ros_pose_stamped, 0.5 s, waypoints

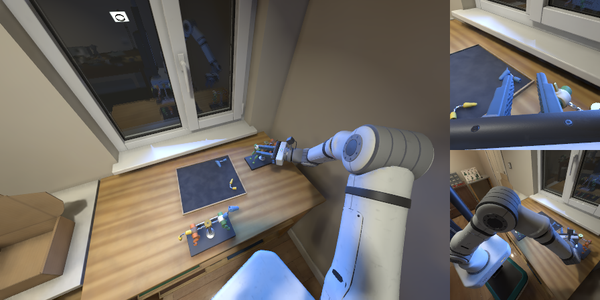R 435 508 988, -39 88 -27, 89 43 14, 29. Base. Head 52 47. Camera -26 213 1547, 42 53 -73, 78 -62 0
pose: {position: {x: 0.4347, y: 0.5083, z: 0.9878}, orientation: {x: -0.387, y: -0.696, z: -0.366, w: 0.482}}
gripper: {position: 0.0290}
base: {forward: 0.0000, left: 0.0000, turn_left: 0.000}
head: {pan: 0.900, tilt: 0.822}

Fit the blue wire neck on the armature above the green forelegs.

pose: {position: {x: 0.3819, y: 0.5946, z: 0.9862}, orientation: {x: -0.209, y: -0.927, z: -0.128, w: 0.283}}
base: {forward: -0.0001, left: 0.0000, turn_left: 0.000}
head: {pan: 0.885, tilt: 0.822}
